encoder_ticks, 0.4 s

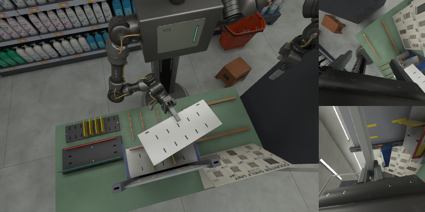R joints 17 23 -78 135 69 -27 -109, 469 -86 339, 96 29 5, 7 -6 -100, 13. L joints 158 50 -135 126 -78 38 -161, 382 380 508, 0 0 -100, 71 -70 0, 110. Torso joints 824. Base. Camera 667 -220 1109, -35 8 -93, 23 97 -1
2243,2312,1164,3583,2833,1738,810,13,3844,2620,508,3484,1161,2480,211,110,824,0,0,2048

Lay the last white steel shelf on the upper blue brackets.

2194,2312,1344,3555,2837,1697,845,0,3844,2621,508,3485,1161,2479,211,110,824,0,0,2048
